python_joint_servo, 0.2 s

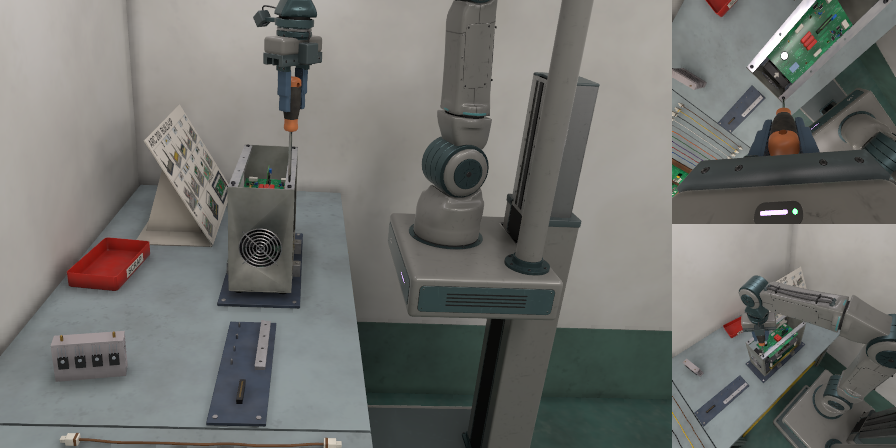R joints -16 -3 2 103 0 81 57, 411 109 414, 0 0 -100, -64 -77 0, 31. Torso joints 505. Base. Camera 388 1250 639, -6 -92 -38, -100 4 6
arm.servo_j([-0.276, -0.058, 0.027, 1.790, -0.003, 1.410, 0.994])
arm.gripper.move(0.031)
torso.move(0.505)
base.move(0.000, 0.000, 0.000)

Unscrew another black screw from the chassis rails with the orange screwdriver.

arm.servo_j([-0.259, -0.059, 0.045, 1.791, -0.002, 1.412, 1.421])
arm.gripper.move(0.022)
